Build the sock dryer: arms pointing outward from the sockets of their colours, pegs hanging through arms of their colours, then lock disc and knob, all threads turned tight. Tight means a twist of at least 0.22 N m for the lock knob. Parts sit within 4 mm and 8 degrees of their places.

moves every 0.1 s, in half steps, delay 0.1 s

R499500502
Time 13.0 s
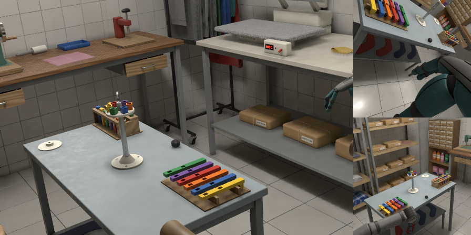C521 R624648629500600500404500528080t513490603i518589604m503590605e679608552

R499498502
R499490502e500490500
R499478502e500478500
R497466500e500464500
R497456500e500456500
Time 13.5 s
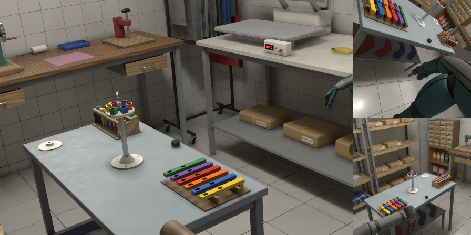C521 R624646629500600500404500528080t513490603i518589604m503590605e679607552

R497446500e500450500
R499438502e500448500
R499438502e499448502
R499446502e500450500
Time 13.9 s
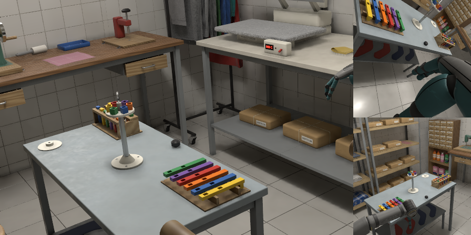C521 R624636629500600500404500528080t513490603i518589604m503590605e679598552

R499450502e500450500
R499450502e500450500
R499450502e500450500
R499450502e500450500
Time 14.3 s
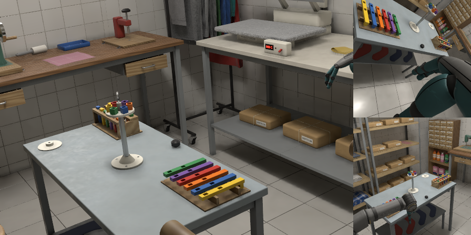C521 R624627629500600500404500528080t513490603i518589604m503590605e679589552

R499452502e500450500
R499450502e500450500
R499450502e500450500
R497448500e500450500
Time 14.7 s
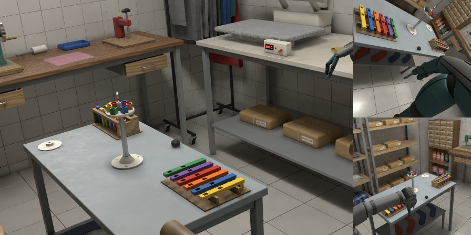C521 R624618629500600500404500528080t513490603i518589604m503590605e679581552

R497450500e500450500
R497450500e500450500
R499454502e500450500
R499452502e500450500
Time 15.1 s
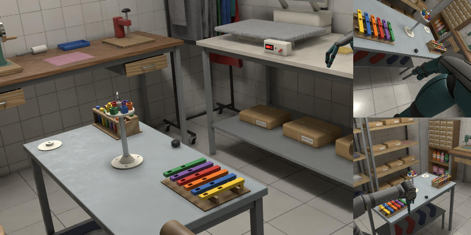C521 R624609629500600500404500528080t513490603i518589604m503590605e679572552

R499450502e500450500
R499450502e500450500
R499448502e500450500
R499452502e500450500
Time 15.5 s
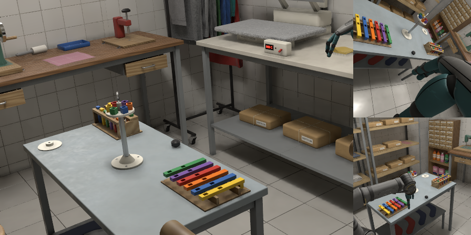C521 R624600629500600500404500528080t513490603i518589604m503590605e679563552

R499450502e500450500
R497454500e500450500
R497458500e501450498
R497470500e501456498
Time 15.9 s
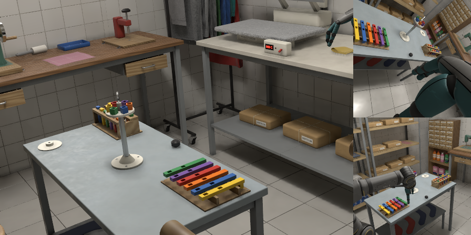C521 R624592629500600500404500528080t513490603i518589604m503590605e679554552

R499482502
hold
hold
hold
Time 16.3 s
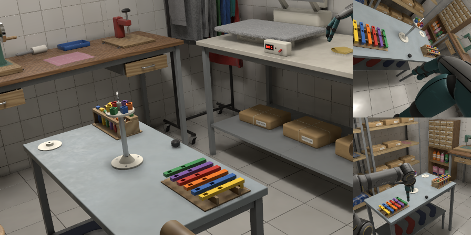C521 R624589629500600500404500528080t513490603i518589604m503590605e679548552

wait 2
B501497502
B504493505
B507487509
B510481513
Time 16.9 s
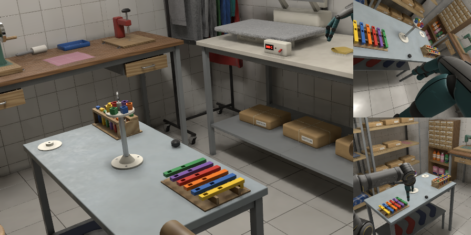C521 R624589629500600500404500528080t513490603i518589604m503590605e679549553

B513475518
B516470521
B519465525
B522460528
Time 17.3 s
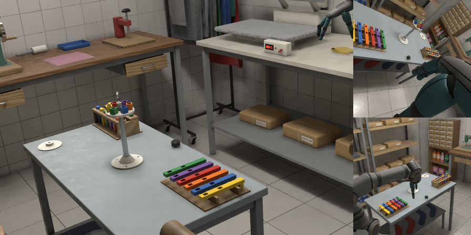C521 R617589639500600500403500522080t513490603i518589604m503590605e676549568

B525456532
B527452535
B529448538
B531444540
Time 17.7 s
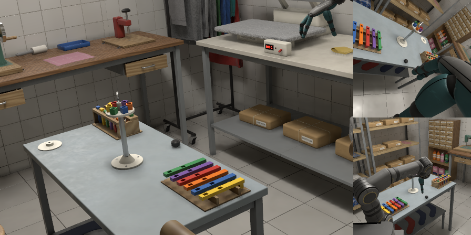C521 R605589654500600500401500513080t513490603i518589604m503590605e669549590

B534441542
B535438544
B537436546
B538434548
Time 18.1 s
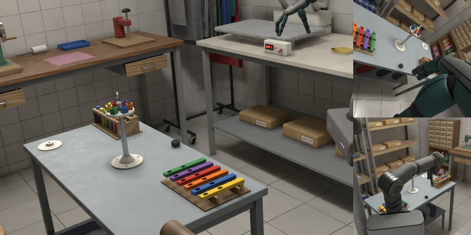C521 R589589670500600500400500503080t513490603i518589604m503590605e661549609

B539432549
B539431550
B540431550
B540431550
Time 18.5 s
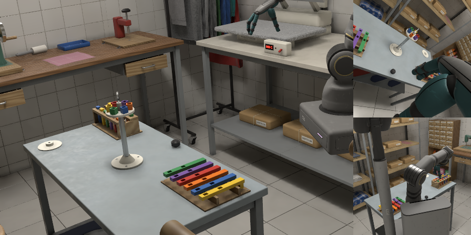C521 R567589688500600500401500489080t513490603i518589604m503590605e646549638

B540431550
B539432549
B538433548
B537435547
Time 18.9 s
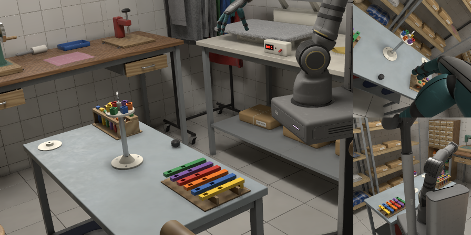C521 R541589703500600500403500476080t513490603i518589604m503590605e627549665

B536436546
B535439544
B533442541
B531446539
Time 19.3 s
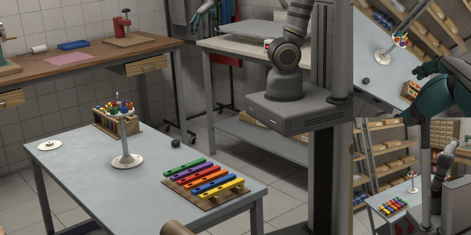C521 R516589714500600500407500463080t513490603i518589604m503590605e606549687

B528449536
B526453534
B523458530
B521463527
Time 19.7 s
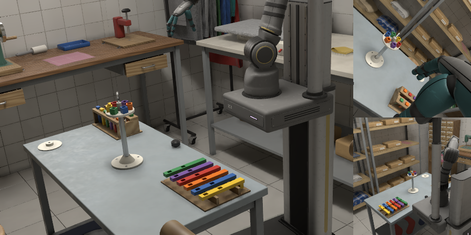C521 R494589720500600500411500454080t513490603i518589604m503590605e587549702

B518467523
B515472520
B512478516
B509484512
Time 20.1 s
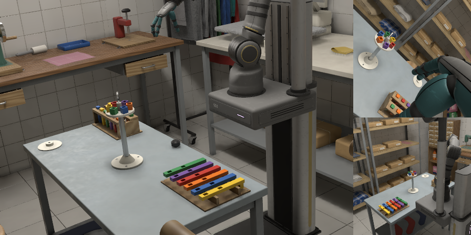C521 R480589723500600500415500448080t513490603i518589604m503590605e574549712

B506489508
hold
hold
hold
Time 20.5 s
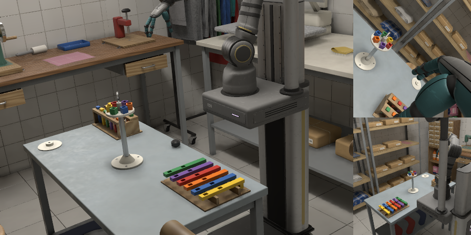C521 R475589724500600500416500446080t513490603i518589604m503590605e569549715

hold
hold
hold
R492500491500496500500
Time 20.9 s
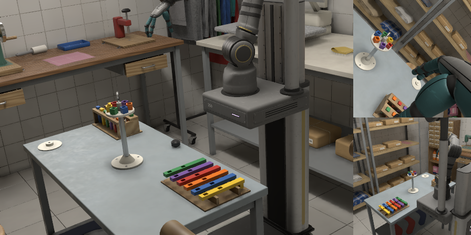C521 R475589723500600500416500446080t513490603i518589604m503590605e569549715

R477504466502488501500
R453512424505472504500
R429526369508454507500e438482491
R418542308508434509500e417478480
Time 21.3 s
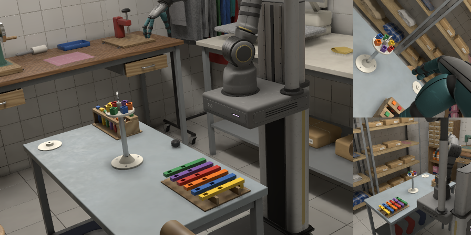C521 R472589719499600501420500440080t513490603i518589604m503590605e566548715

R427562250506420511500e398480464
R457584201504408511500
R505610164499402510500
R565634150496400507500
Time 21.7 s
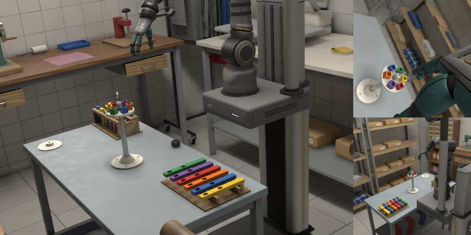C521 R460599680492600504453500412080t513490603i518589604m503590605e550544709

R630652159493402505500
R686662192492408501500
R726664243493416496500e459542371
R742658303495428493500e484546376
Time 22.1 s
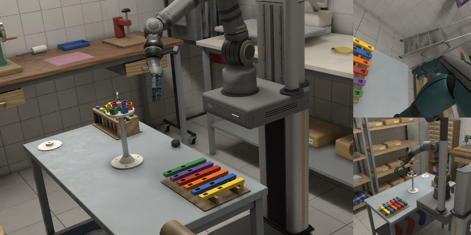C521 R477624620490599496511497401080t513490603i518589604m503590605e533547691

R736642362498440493500e501548389
R708618411500454494500e510542413
R661586450500466494500e513534437
R601554477501480496500
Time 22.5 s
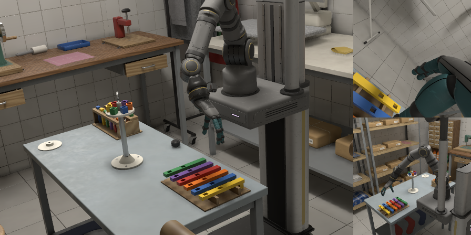C521 R518650591496600493548496412080t513490603i518589604m503590605e532555671

R548524491500490497500
R514508499
hold
hold
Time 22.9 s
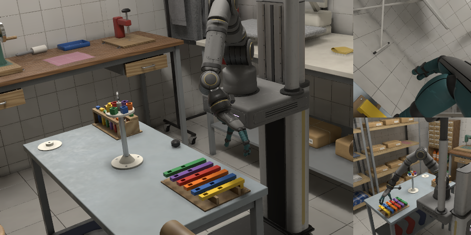C521 R531657588498600493555495417080t513490603i518589604m503590605e533558666

hold
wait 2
R496496502
hold
hold
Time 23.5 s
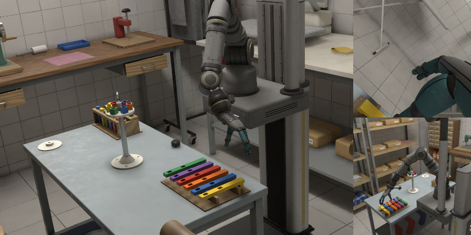C521 R531657588498600493555495417080t513490603i518589604m503590605e533558666

hold
R499510502t500502501i500498501m500497500
R497522503t500508501i500492501m500492500
R496532502t500511501i500489501m500488500
R496534502t500512500i500488500m500488500
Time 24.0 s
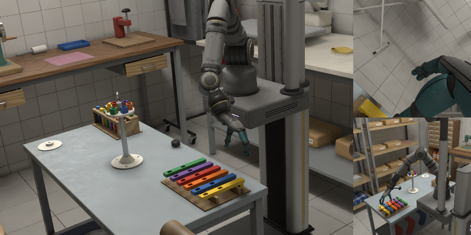C521 R531658588498600493555495417080t513492604i518586605m503587605e533558665

R497534500t500512500i500489500m500488500
R497534503t500512500i500489500m500488500
R496534502t500514500i500488500m500488500
R496534502t500512500i500489500m500488500
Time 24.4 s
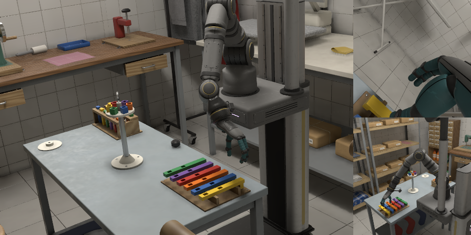C521 R530664588498600493555495417051t513507605i518571606m503571605e530561663

R497534500t500504500i500498500m500499500
R497534500t501513498i500492499m500496499
R497534500t500502500i500497500m500497500
R497532500t500505499i500494499m500496499
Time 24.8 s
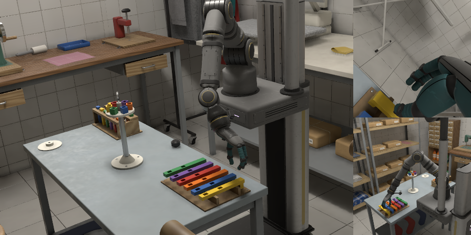C521 R530671588498600493555495417032t513518604i518562605m503564605e528565660

R496534502t501513496i500489497m500493498
R496530502t500501500i500499500m500499500
R497522503t500495501i500504501
Rt499491502
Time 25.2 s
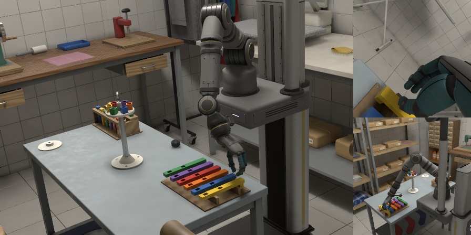C521 R530677588498600493555495417014t514528602i518552604m504557604e525569657

hold
Ri500501500
hold
R497500500
R497512500
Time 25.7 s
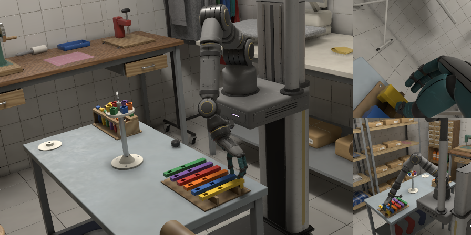C521 R530678588498600493555495417027t513520604i518559605m503559605e524569657

R497524500498498499500e496520486
R498532499e495524485
R500532500
R499522502
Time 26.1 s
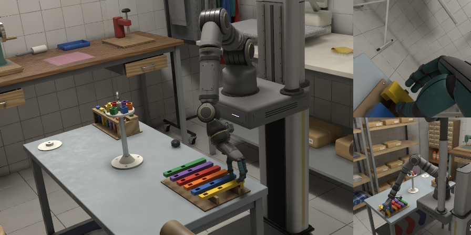C521 R529682588499600492556494417027t513520604i518559605m503559605e524572655

hold
hold
hold
Rt500502500i500498500m500498500
Rt500504500i500495500m500496500
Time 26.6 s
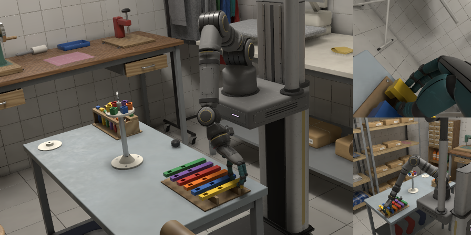C521 R529684588499600492556494417026t513520604i518559605m503559605e523574654

Rt500504500m500496500
Rt500504500i500495500m500496500
Rt500503500i500495500m500496500
Rt500499500i500495500m500496500
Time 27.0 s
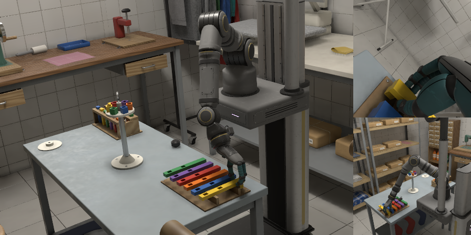C521 R529684588499600492556494417018t513523604i518554605m504555605e523574654

Rt500501500i500499500m500501500
Rt501508498i500496498m500499499
Rt502516495i499493497m500498498
Rt502518494i499490496m500495498
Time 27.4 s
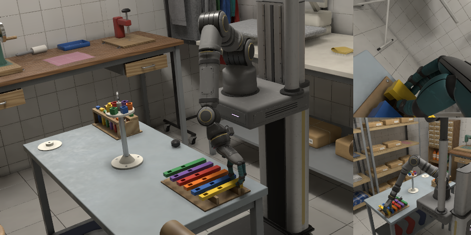C521 R529684588499600492556494417017t513524604i518552605m503554605e523574654

R500494500
R500472500i500489496m500494498
R499442502t501515495
R493406505500502500500
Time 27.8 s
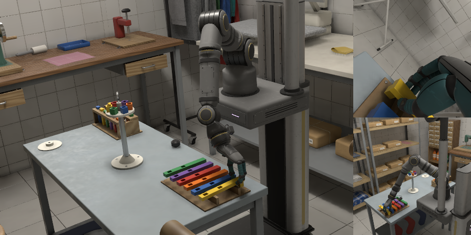C521 R529680588499600492556494417015t513525604i518552605m503553605e524571656

R485384511
R463378524500506500500
R442386539500508500500
R420400552500512500500
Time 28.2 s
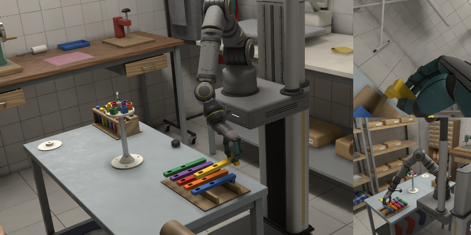C521 R526663590499600492554494416015t513525604i518552605m503553605e528562663

R410412560500512500500
R404418564502514501500
R401422564502514501500
R401422564500516500500
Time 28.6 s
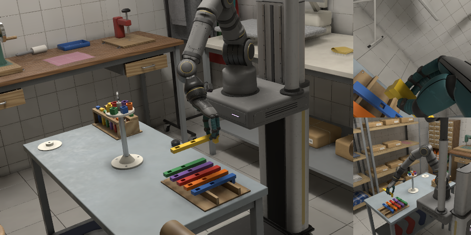C521 R510647600497600492547494412015t513525604i518552605m503553605e530553675

R401422564500514500500
R401422564500514500500
R401422564502514501500
R401424564500514500500
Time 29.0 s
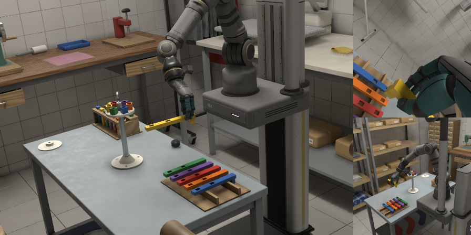C521 R493633612497600492539494408015t513525604i518552605m503553605e531549684

R401426564499514502500
R397430566499516502500
R395438568502516501500
R391446569502516501500
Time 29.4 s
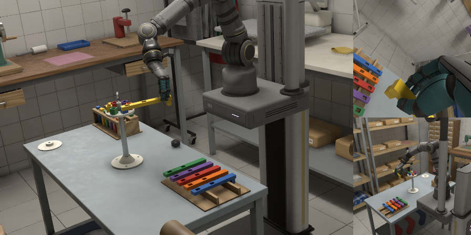C521 R475620623495600492531494405015t513525604i518552605m503553605e530548688

R388454572502514501500e464514490
R386464573499514502500
R384474574499514502500
R383484576499516502500
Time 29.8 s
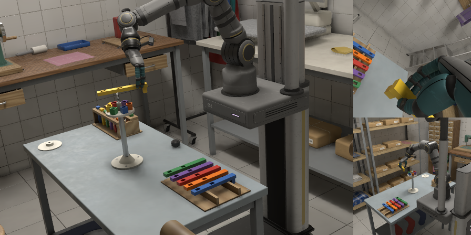C521 R456612635494600493522494403015t513525604i518552605m503553605e524551687

R382492577500516503500
R383504576500516503500
R387518574500514503500
R401546564500512500500
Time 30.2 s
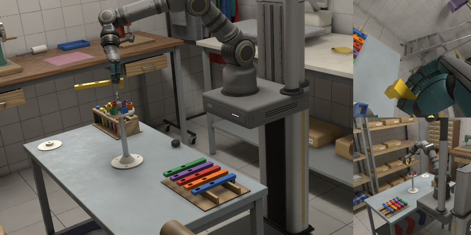C521 R435612649493600493513494401015t513525604i518552605m503553605e511558687

R421570553500510500500
R451580531
R478572516
R495546503
